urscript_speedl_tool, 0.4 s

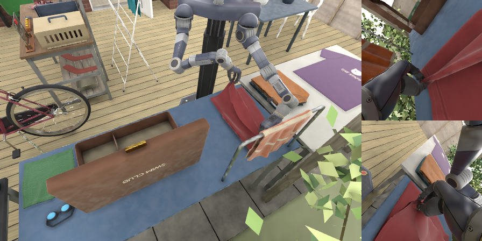R 379 880 1037, 11 97 -23, 89 0 45, 0, tips 14 38 125, 22 54 125, 1 53 126, -13 48 122, -28 49 109. L 507 940 632, 0 96 -29, 88 14 45, 1, tips 17 -38 125, 21 -54 126, 9 -53 127, -12 -47 122, -28 -49 109. Base. Camera 1806, 2 79 61, 100 -2 0

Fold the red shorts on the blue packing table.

speedl(in_tool([0.021, 0.072, 0.082, 0.00, 0.00, 0.00]), a=5) # right
rq_move(255) # right
set_thumb([0.000, 0.000, 0.000]) # right
set_index([0.000, 0.000, 0.000]) # right
set_middle([0.000, 0.000, 0.000]) # right
set_ring([0.000, 0.000, 0.000]) # right
set_little([0.000, 0.000, 0.000]) # right
speedl(in_tool([0.005, 0.018, 0.024, 0.00, 0.00, 0.00]), a=5) # left
rq_move(255) # left
set_thumb([0.000, 0.000, 0.000]) # left
set_index([0.000, 0.000, 0.000]) # left
set_middle([0.000, 0.000, 0.000]) # left
set_ring([0.000, 0.000, 0.000]) # left
set_little([0.000, 0.000, 0.000]) # left
set_base([0.000, 0.000, 0.000])
